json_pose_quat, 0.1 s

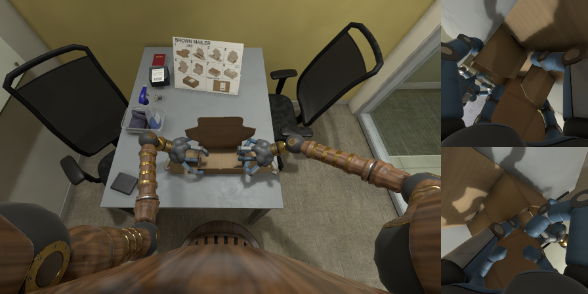R 520 -94 78, 4 76 -64, 4 64 77, 14, tips 0 1 178, 35 0 132, 0 34 132, -34 0 132. L 536 111 55, 2 -76 -65, -2 65 -76, 74, tips 0 51 177, 82 0 180, 0 -43 179, -90 -1 179. Base. Head 1 62. Camera 98 0 1004, 47 1 -89, 2 -100 0
{"right": {"position": [0.520, -0.094, 0.078], "rotation": [0.010, 0.026, 0.906, 0.422], "gripper": 0.014, "thumb": [0.000, 0.001, 0.178], "index": [0.035, 0.000, 0.132], "middle": [0.000, 0.034, 0.132], "ring": [-0.034, 0.000, 0.132]}, "left": {"position": [0.536, 0.111, 0.055], "rotation": [0.007, -0.012, 0.908, -0.420], "gripper": 0.074, "thumb": [0.000, 0.051, 0.177], "index": [0.082, 0.000, 0.180], "middle": [0.000, -0.043, 0.179], "ring": [-0.090, -0.001, 0.179]}, "base": [0.000, 0.000, 0.000], "head": [0.018, 1.084]}

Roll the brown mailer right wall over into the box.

{"right": {"position": [0.518, -0.093, 0.076], "rotation": [0.010, 0.026, 0.906, 0.423], "gripper": 0.020, "thumb": [0.000, -0.006, 0.182], "middle": [-0.001, 0.034, 0.132]}, "left": {"position": [0.536, 0.111, 0.053], "rotation": [0.006, -0.013, 0.906, -0.424], "gripper": 0.084, "thumb": [0.000, 0.061, 0.177], "index": [0.074, 0.001, 0.180], "ring": [-0.086, -0.001, 0.179]}, "head": [0.019, 1.084]}
